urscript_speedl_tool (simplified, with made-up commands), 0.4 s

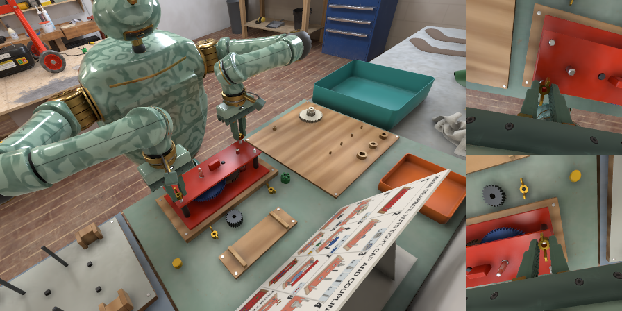R -199 462 394, 0 100 0, -77 0 -64, 17. L -37 463 620, 0 100 0, -77 0 -63, 17. Base. Camera 585, -8 66 74, 99 12 0

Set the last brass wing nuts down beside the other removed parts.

right: speedl(in_tool([0.163, 0.063, 0.046, 0.00, 0.00, 0.00]), a=5)
right: rq_move(254)
left: speedl(in_tool([0.177, 0.092, -0.026, 0.00, 0.00, 0.00]), a=5)
left: rq_move(255)
set_base([0.000, 0.000, 0.000])
